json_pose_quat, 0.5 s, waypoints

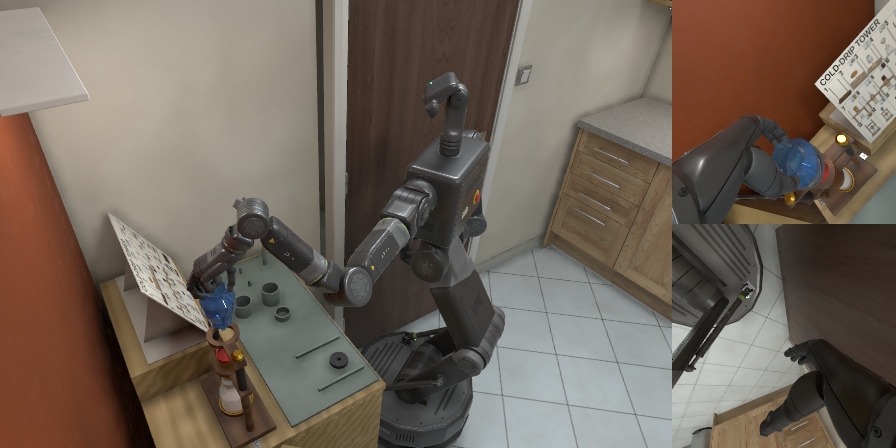R 92 -196 717, -81 -41 -42, 54 -26 -80, 96, tips 15 -12 123, 21 106 124, 4 106 125, -13 107 122, -28 104 102. L 258 746 1243, 0 -1 -100, -67 -74 0, 48, tips 15 -16 124, 24 -79 126, 5 -78 125, -10 -43 56, -22 -42 51. Base. Camera -422 1314 2055, 42 -68 -59, -85 -53 0
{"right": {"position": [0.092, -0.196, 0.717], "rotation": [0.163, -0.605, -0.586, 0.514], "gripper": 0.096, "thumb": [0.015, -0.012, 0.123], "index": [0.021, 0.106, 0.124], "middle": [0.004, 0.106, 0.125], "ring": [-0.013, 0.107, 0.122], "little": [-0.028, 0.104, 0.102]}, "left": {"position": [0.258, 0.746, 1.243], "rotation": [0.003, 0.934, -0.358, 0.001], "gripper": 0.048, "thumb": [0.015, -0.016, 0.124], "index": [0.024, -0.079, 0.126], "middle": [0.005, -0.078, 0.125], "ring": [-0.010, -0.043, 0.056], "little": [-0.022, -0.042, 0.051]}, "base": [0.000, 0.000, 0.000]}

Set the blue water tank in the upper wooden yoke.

{"right": {"position": [0.091, -0.196, 0.717]}, "left": {"position": [0.260, 0.749, 1.236], "rotation": [0.001, 0.935, -0.355, 0.001], "gripper": 0.034, "thumb": [0.017, -0.041, 0.119], "index": [0.023, -0.065, 0.123], "middle": [0.005, -0.065, 0.122], "ring": [-0.010, -0.043, 0.055], "little": [-0.021, -0.042, 0.051]}}
